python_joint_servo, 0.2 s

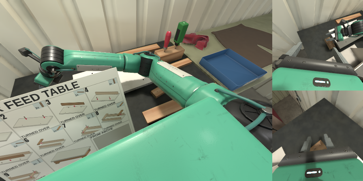R joints 71 3 -71 91 -127 67 24, 595 224 89, 35 58 -73, 86 -51 1, 46. L joints 17 100 6 118 -65 61 -7, 511 403 295, 57 -41 -71, -58 -81 0, 110. Torso joints 547. Base. Head -25 55. Camera 120 -28 487, 52 -25 -82, -43 -91 0
right.servo_j([1.238, 0.046, -1.246, 1.586, -2.213, 1.174, 0.415])
right.gripper.move(0.046)
left.servo_j([0.291, 1.741, 0.106, 2.053, -1.140, 1.057, -0.119])
left.gripper.move(0.110)
torso.move(0.547)
base.move(0.000, 0.000, 0.000)
head.move(-0.439, 0.952)

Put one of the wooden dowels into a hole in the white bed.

right.servo_j([1.235, 0.050, -1.247, 1.589, -2.214, 1.173, 0.415])
left.servo_j([0.290, 1.742, 0.107, 2.053, -1.140, 1.057, -0.120])
